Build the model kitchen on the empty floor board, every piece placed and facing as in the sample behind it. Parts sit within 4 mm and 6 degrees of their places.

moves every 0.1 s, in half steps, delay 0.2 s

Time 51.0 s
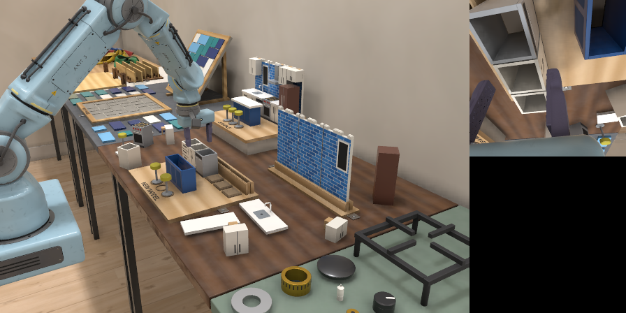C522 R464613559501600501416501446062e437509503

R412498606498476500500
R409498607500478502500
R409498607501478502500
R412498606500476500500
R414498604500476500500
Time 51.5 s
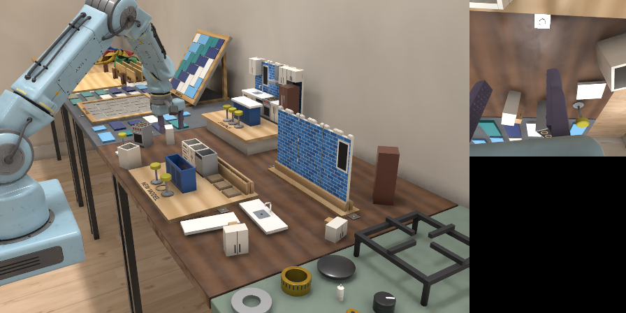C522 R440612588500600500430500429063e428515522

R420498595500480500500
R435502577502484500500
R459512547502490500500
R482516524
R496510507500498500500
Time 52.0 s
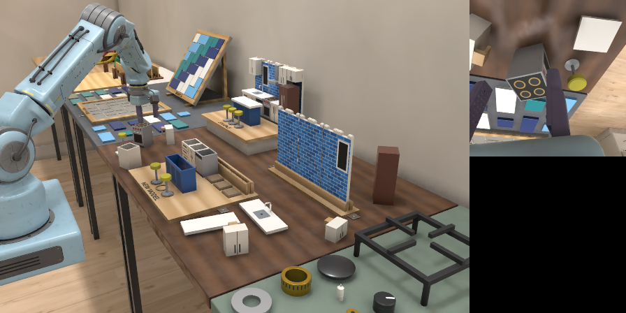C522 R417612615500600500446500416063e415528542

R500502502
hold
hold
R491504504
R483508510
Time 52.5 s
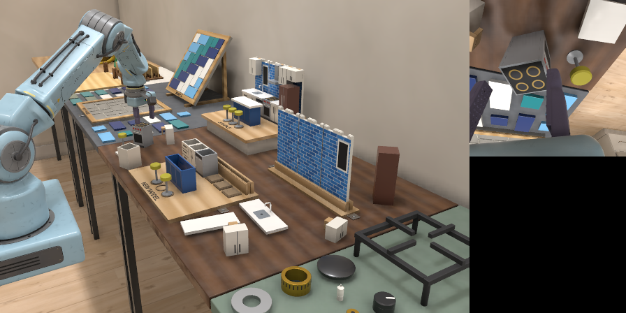C522 R416614617500600500447500415063e415530543

R483526510
R490540506
R495540503
R500530502
R501516502
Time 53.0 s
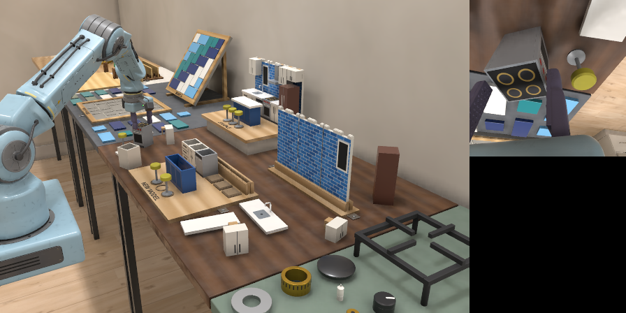C522 R413620619500600500447500415063e413533546

R503504505500500500482
hold
hold
hold
R500498500
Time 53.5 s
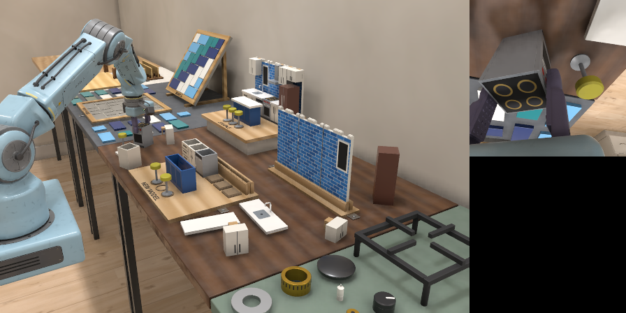C522 R413623620500600500447500415050e413536547

R505490495500502500500
R512478486500504500493
R527464466500506500504
R545454443500510500500
R563446423500514500500
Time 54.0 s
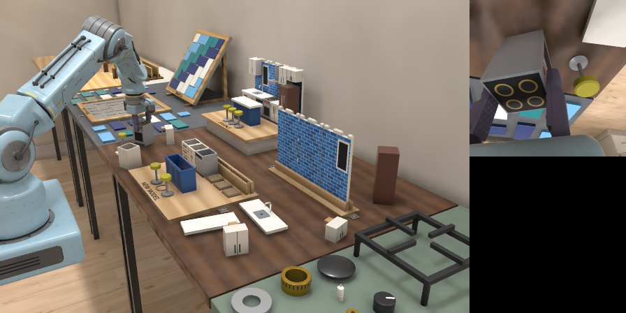C522 R415620617500600500445500416049e414534546

R569442414500516500500
R574436409500516500500
R572438409500516500500
R575440407500516500500e526442414
R575444407498516500500
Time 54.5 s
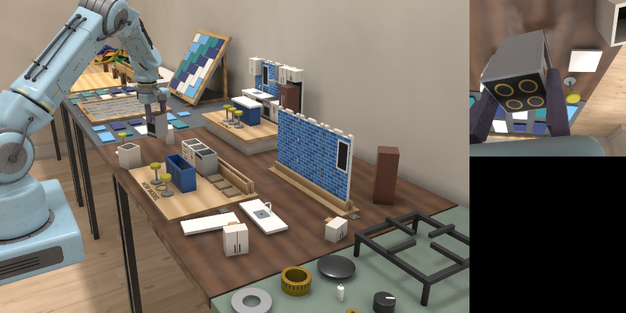C522 R433605596500600501434501425049e422516528

R577456406498516500500
R578468402500516500500
R581480399500518502500
R584488397500520502500
R583494399500518500500
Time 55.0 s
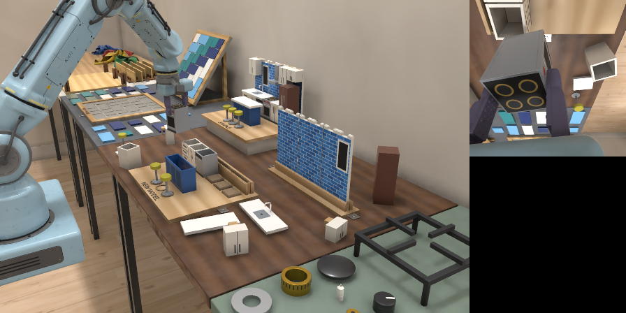C522 R454593569500600500423501436049e427502506

R584494397500518500500
R575496406500516500500
R561504423498514500500
R541528451498510500500
R523558475
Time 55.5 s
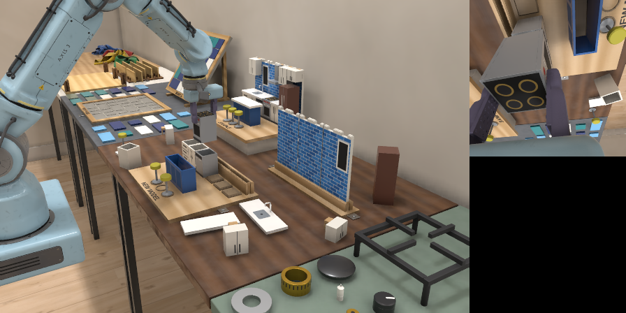C522 R475592543500600500414500449049e432498489

R509590490
R500604498500500498500
R500584502
R498554501
R500524500
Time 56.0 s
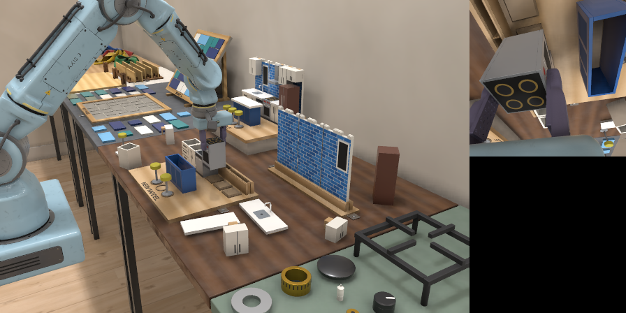C522 R479611538500600500412500452049e440505489

hold
hold
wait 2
R500506502
R499514504
R501518504
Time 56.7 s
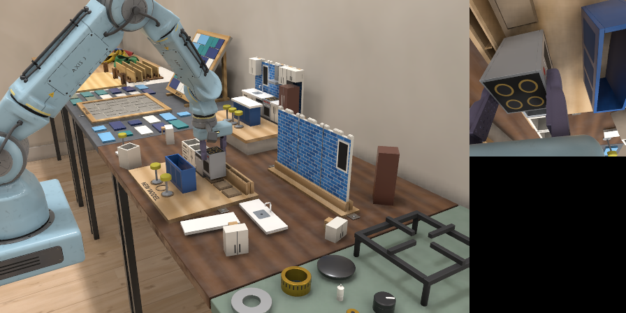C522 R479616538500600500412500452049e443508492

R501514502
R500512500
R498508500
R500506500
hold
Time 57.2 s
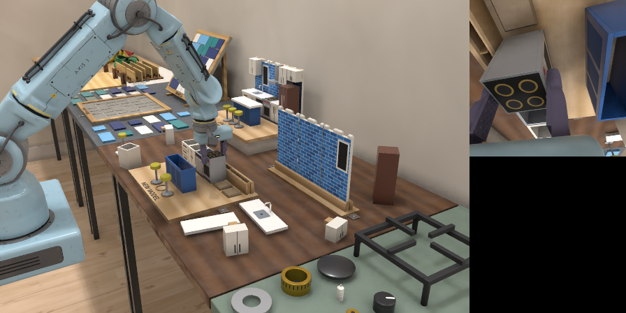C522 R479620538500600500412500452049e445511493

hold
R500500500
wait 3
R500500500500500500510
hold
hold
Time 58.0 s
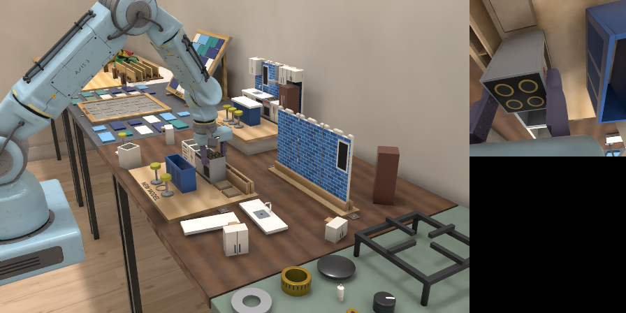C522 R479621538500600500412500452049e445511493

hold
hold
R496500499
R495492497
R497476497
R498462500500502500500
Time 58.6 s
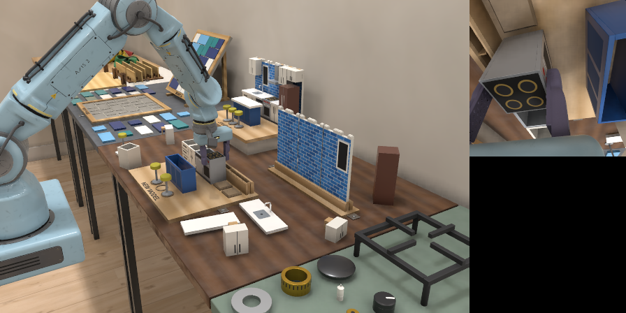C522 R479621538500600500412500452059e445511493

R495458505500504500500
R483464512500510500500
R455482524500522500500
R426498539500534500504
R403504556500544500500
